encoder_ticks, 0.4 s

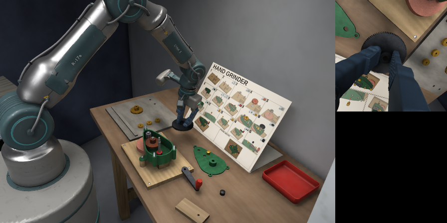R joints 16 43 97 14 43 -25, 586 -115 98, -1 17 -99, 1 99 17, 21. Torso joints 257. Base. Camera -213 -674 759, 66 52 -54, 62 -78 1
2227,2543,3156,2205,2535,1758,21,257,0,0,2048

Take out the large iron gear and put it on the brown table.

2225,2619,3136,2226,2473,1736,10,257,0,0,2048
